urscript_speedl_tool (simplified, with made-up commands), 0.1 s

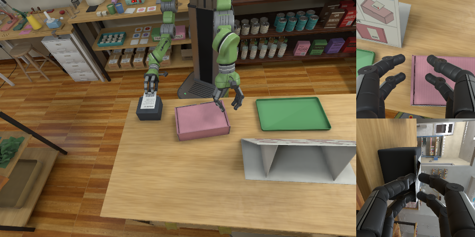R -265 753 688, -9 14 -99, -1 -99 -14, 2, tips 18 -6 147, 18 12 146, -18 9 147, -18 -8 147. L 121 643 471, 4 90 -43, -99 0 -10, 35, tips 19 26 147, 18 -25 147, -18 -26 147, -18 26 146. Base. Camera 829, -12 83 55, 99 14 0

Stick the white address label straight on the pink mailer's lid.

right: speedl(in_tool([-0.001, 0.011, -0.003, 0.00, 0.00, 0.00]), a=5)
right: rq_move(255)
right: set_thumb([0.000, 0.000, 0.000])
right: set_index([0.000, -0.011, 0.000])
right: set_middle([0.000, -0.012, 0.001])
right: set_ring([0.000, 0.000, 0.000])
left: speedl(in_tool([0.000, 0.000, 0.000, 0.00, 0.00, 0.00]), a=5)
left: rq_move(182)
left: set_thumb([0.000, 0.000, 0.000])
left: set_index([0.000, 0.000, 0.000])
left: set_middle([0.000, 0.000, 0.000])
left: set_ring([0.000, 0.000, 0.000])
set_base([0.000, 0.000, 0.00])
